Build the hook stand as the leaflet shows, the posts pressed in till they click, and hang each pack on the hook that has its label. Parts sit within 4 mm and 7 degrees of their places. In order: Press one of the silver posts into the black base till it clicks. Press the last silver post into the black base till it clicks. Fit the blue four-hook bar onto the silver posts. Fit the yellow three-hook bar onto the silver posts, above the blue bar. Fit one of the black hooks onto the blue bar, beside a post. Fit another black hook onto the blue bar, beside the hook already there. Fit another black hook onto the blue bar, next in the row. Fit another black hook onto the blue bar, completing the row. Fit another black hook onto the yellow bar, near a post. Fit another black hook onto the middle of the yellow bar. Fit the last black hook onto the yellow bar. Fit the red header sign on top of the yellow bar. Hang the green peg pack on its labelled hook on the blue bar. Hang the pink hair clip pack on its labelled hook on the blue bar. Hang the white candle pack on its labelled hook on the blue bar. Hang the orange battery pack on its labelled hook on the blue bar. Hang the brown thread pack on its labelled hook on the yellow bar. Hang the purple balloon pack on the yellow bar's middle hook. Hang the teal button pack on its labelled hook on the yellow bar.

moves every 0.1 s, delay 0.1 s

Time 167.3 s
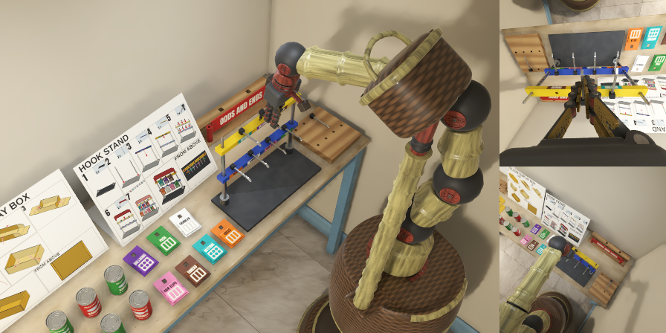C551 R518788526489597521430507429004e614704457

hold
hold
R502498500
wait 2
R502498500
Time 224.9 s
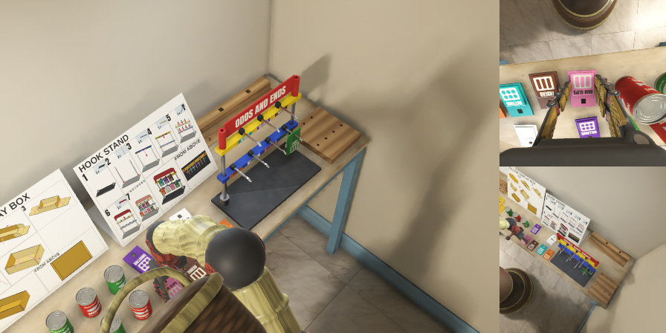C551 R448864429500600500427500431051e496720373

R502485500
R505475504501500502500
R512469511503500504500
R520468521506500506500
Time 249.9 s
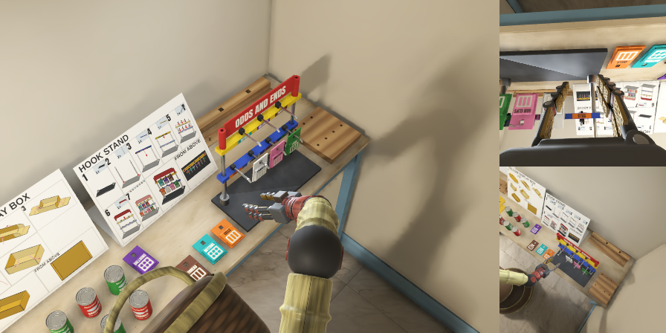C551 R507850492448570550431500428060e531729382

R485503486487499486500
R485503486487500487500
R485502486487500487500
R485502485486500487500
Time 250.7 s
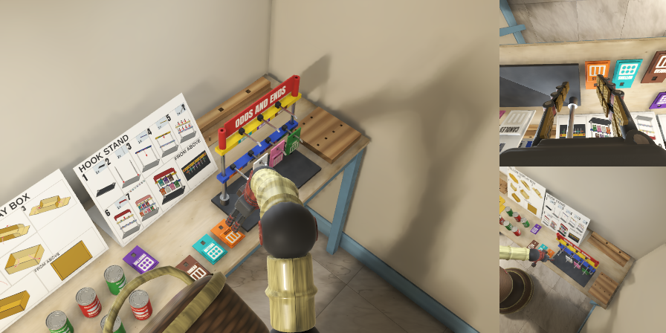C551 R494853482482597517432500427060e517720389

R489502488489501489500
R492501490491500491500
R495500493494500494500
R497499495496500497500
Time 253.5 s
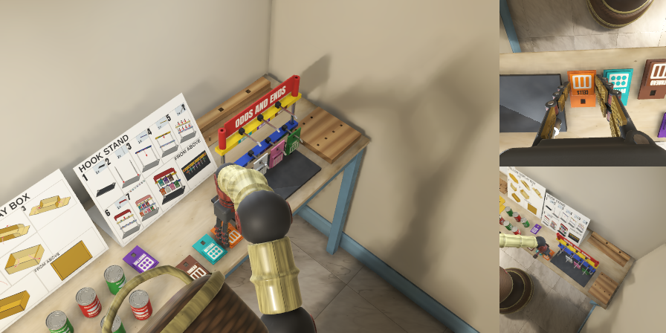C551 R488864477500600500432500427052e509727399

hold
hold
R501493500500500500496
R501485500
R505477502502500502500
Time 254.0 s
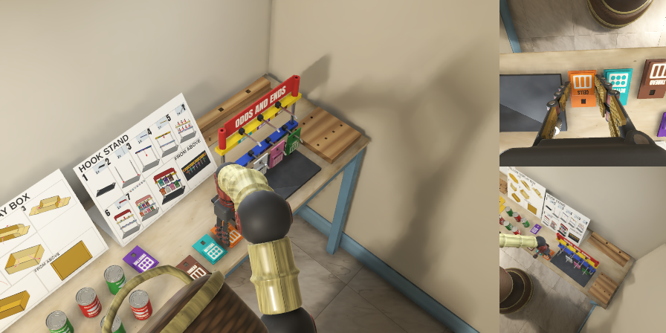C551 R488862477500600500432500427050e509726398

R513473505505500505500
R520476508508500509500
R523484510511500512500
R520491509512500513500
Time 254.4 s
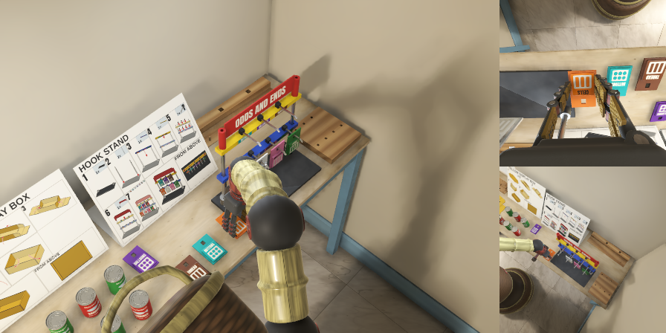C551 R495853480488599511432499427050e517721390

R515494507513500513500e517494488
R510495504513501513500e515495489
R509496503513501513500
R509496502513500513500
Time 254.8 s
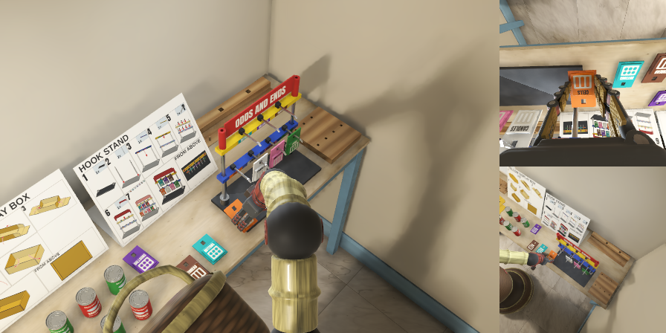C551 R500851483469591529431500427050e524719385

R509495503513500513500
R509495503513500514500
R509495503514500514500
R509495503514500514500
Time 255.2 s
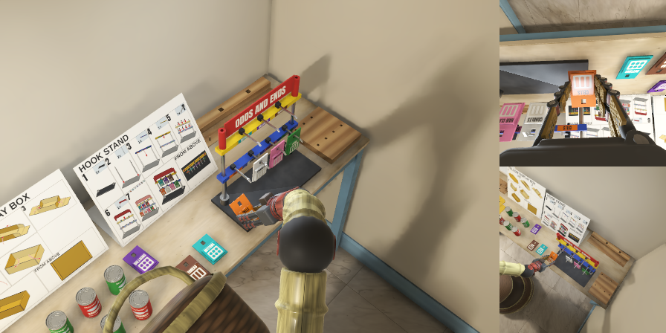C551 R504850485455578543431500427050e528722381

R508495503513500513500
R508495504513500513500
R508494504514500514500
R508494503514500514500
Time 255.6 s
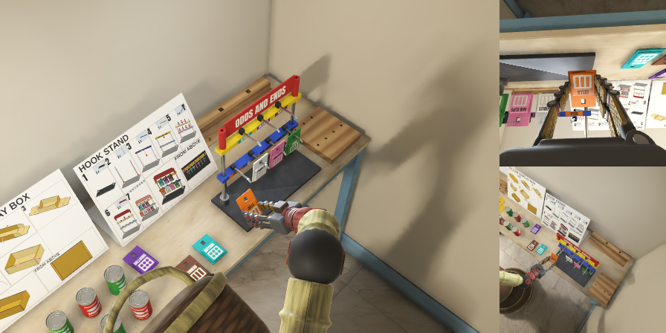C551 R507849487441558556431500428050e533730379

R507494503513500514500
R506494503513500513500
R505495503513501514500
R505495503513500514500
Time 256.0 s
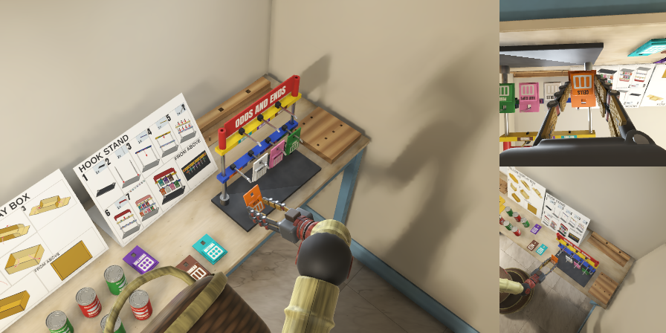C551 R511847489431531566431500428050e540741384

R505494504514500514500
R503494505513500513500
R499494506511500511500
R494495507508500508500
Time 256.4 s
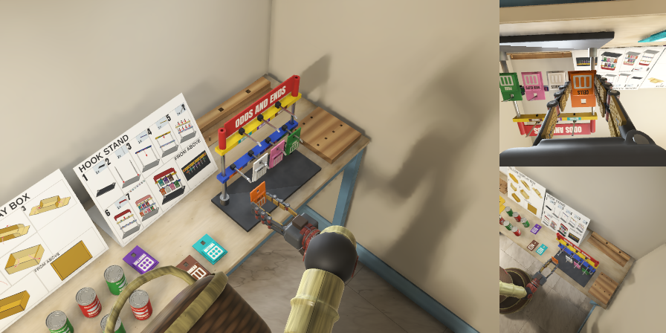C551 R513845492428505570430500428050e544752392

R490496509504500504500
R490497507501500502500
R495497503
hold
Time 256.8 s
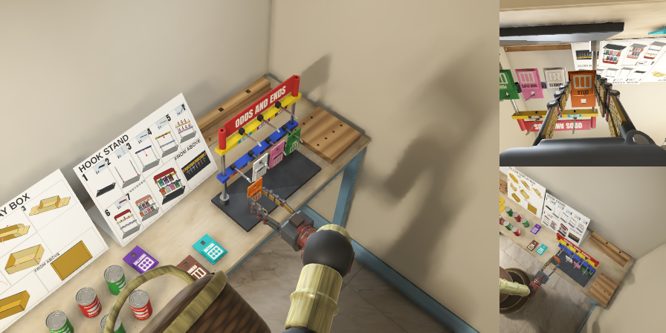C551 R509844495428500570430500428050e543755394

hold
hold
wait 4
R499498500
R497498501501500500500
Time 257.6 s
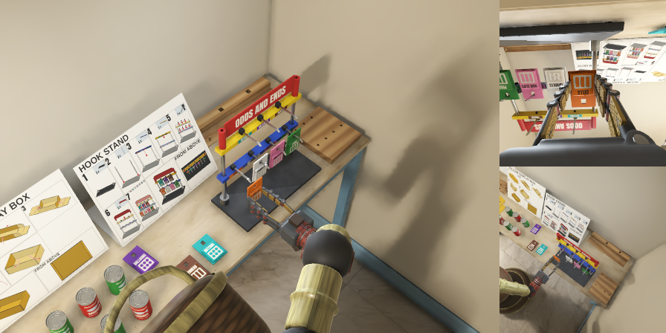C551 R510844495428500570430500428050e543755395

R496498502
R495498503
R495498503
R496497503
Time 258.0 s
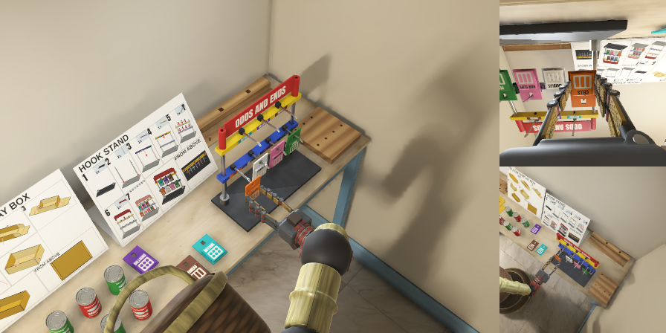C551 R508844497428499570430500428050e542755396

R496497502
R496497502
R496497502
R496496502
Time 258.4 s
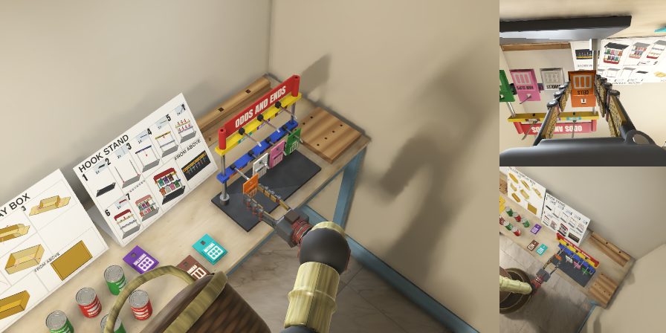C551 R506843498428499570430500428050e541755396

R496496502
R496497502
R496498503
R496498503
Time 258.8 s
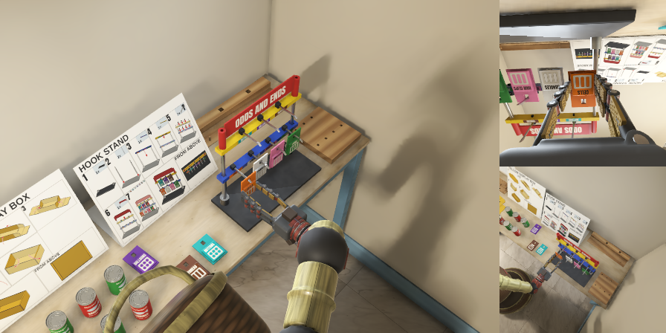C551 R505843500428499570430500428050e540755396

R496498503
R496498503
R496498503
R495498503
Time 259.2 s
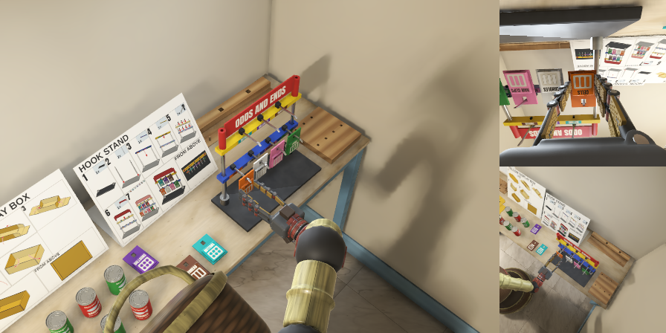C551 R503843501428499570430500428050e539756397

R495499502
R496499502
R497499502
R497499502
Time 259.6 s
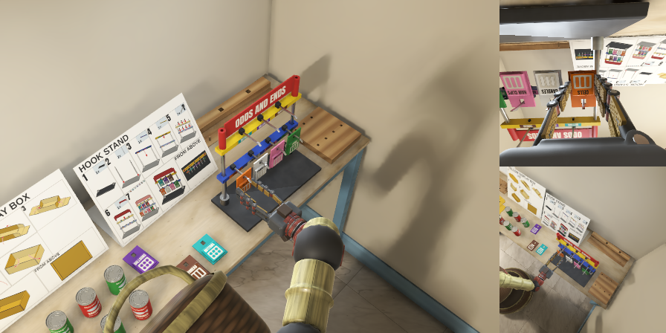C551 R501843503428499570430500428050e538756399

R497499501
hold
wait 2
R500498499500500500510
hold
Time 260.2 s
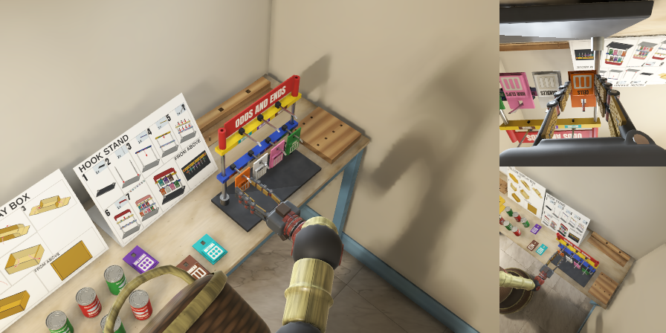C551 R500844504428499570430500428050e538757399

hold
hold
hold
hold
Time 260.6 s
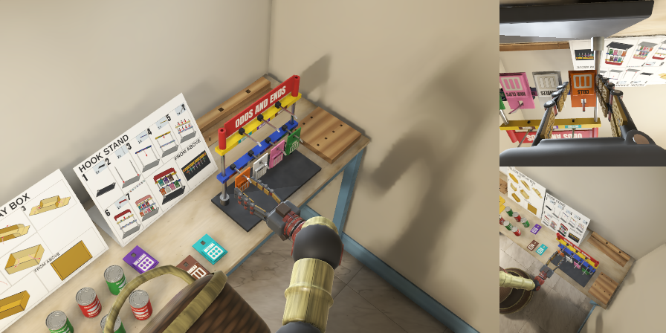C551 R500844504428500570430500428060e538757399

R503498496
R509498490
R517499482499500499500
R524500475498500498500
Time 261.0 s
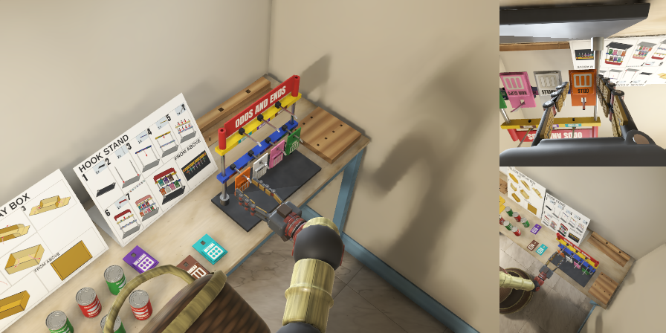C551 R503844501428500570430500428060e540755397

R523500478495500495500
R513503488491499490500
R503503498488499487500
R499504503487500486500
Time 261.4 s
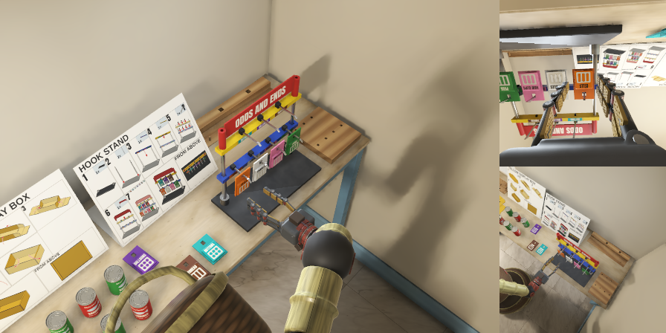C551 R511845495429514569431500428060e541748390

R498504504487500486500
R499504504487500486500
R499502504488500486500
R499503504487500487500
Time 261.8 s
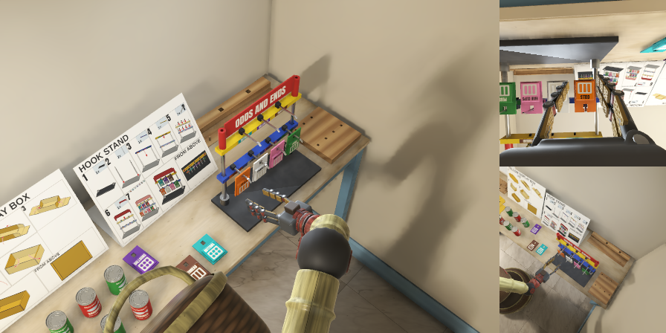C551 R510848497434540564431501428060e538739387

R498503502487500487500
R496503500487499486500
R494502497487499486500
R492503493487500486500
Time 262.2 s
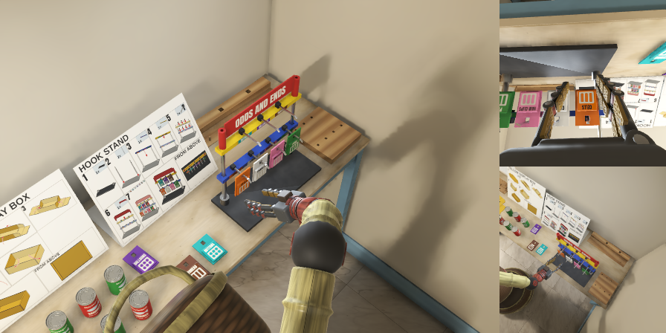C551 R509850498444563553432500427060e533732387

R489503488488500486500
R486502483488500487500
R483502478487500487500
R480501474487500486500
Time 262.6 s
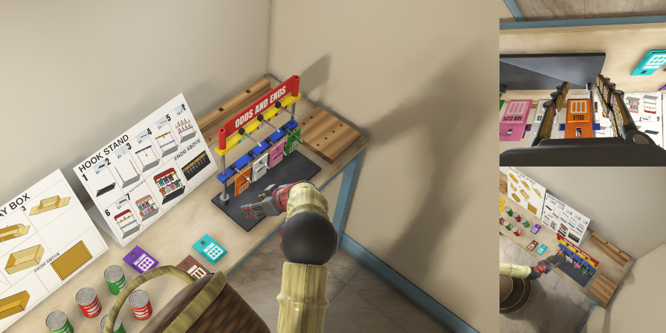C551 R504852493458582540432501427060e527724386

R477502470487500486500
R474502466487499487500
R473502462487499487500
R471502459486500487500
